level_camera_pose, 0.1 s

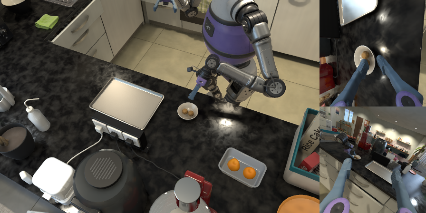R -63 939 1335, -8 7 -99, -99 -12 7, 100. L 59 1158 875, -50 78 -38, 19 52 83, 22. Camera 1232, -8 81 57, 100 10 0
R484735584492507401401488507100 L515789469450578462519552583022

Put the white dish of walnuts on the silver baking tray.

L514793467450578463519552583022
